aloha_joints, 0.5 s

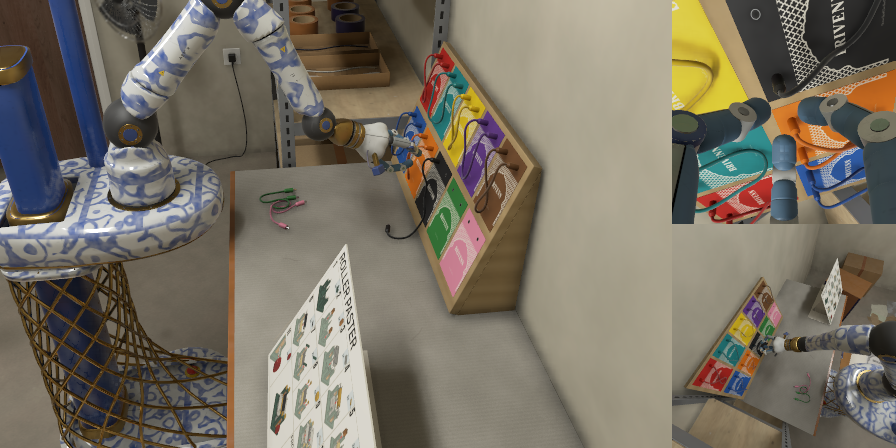R joints -6 34 -11 119 -27 -40 -110, 672 18 196, 87 18 -46, -44 70 -56, 22, tips 0 -19 146, 17 10 147, -17 10 147. Torso joints 586. Base. Camera 326 -1332 963, 10 81 -57, 99 -13 -1
[-0.098, 0.601, -0.197, 2.085, -0.467, -0.691, -1.911, 0.16, 0.000, -0.019, 0.146, 0.017, 0.010, 0.147, -0.017, 0.010, 0.147, 0.586, 0.000, 0.000, 0.000]

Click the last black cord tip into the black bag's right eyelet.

[0.068, 0.586, -0.192, 1.989, -1.296, -0.610, -1.872, 0.16, 0.000, -0.019, 0.147, 0.017, 0.010, 0.147, -0.017, 0.010, 0.147, 0.586, 0.000, 0.000, 0.000]
